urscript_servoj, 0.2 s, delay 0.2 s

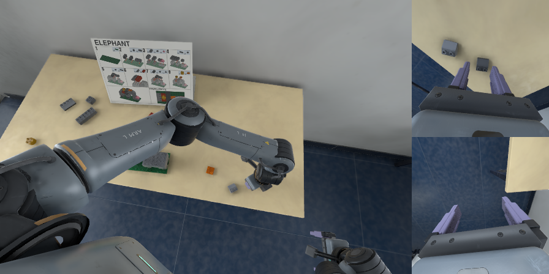R joints -15 5 7 122 20 -109 32, 330 -331 137, 0 0 -100, 84 54 0, 94. L joints 62 -2 -97 65 -72 -23 41, 415 -54 60, 0 0 -100, 91 -41 0, 47. Torso joints 516. Base. Camera 205 33 863, 29 22 -93, 60 -80 0
servoj([-0.2580, 0.0811, 0.1242, 2.1293, 0.3549, -1.9001, 0.5615]) # right
rq_move(0) # right
servoj([1.0734, -0.0300, -1.6949, 1.1369, -1.2583, -0.4027, 0.7175]) # left
rq_move(127) # left
set_torso([0.516])
set_base([0.000, 0.000, 0.0000])

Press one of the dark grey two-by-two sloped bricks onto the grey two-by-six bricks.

servoj([-0.2579, 0.0799, 0.1250, 2.1291, 0.3552, -1.9000, 0.5601]) # right
servoj([1.0535, -0.0689, -1.7091, 1.0494, -1.2184, -0.3948, 0.6819]) # left
set_base([0.000, 0.000, 0.0001])
